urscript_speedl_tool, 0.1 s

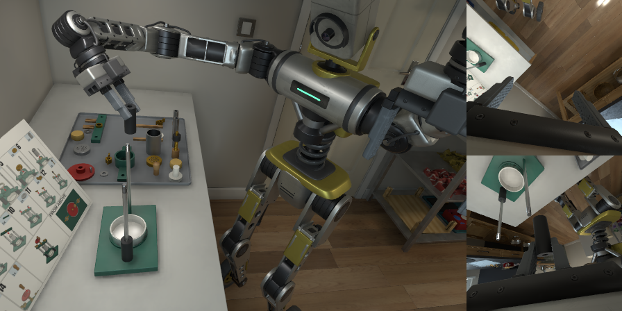R -183 389 675, 64 74 -21, 32 -1 95, 26. L 261 204 302, 0 100 0, 68 0 -73, 110. Base. Camera 739, 10 57 81, 99 -17 0

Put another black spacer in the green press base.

speedl(in_tool([0.030, -0.043, 0.045, -0.06, -0.02, -0.01]), a=5) # right
rq_move(209) # right
speedl(in_tool([0.000, 0.000, 0.000, 0.00, 0.00, 0.00]), a=5) # left
rq_move(0) # left
set_base([0.000, 0.000, 0.00])
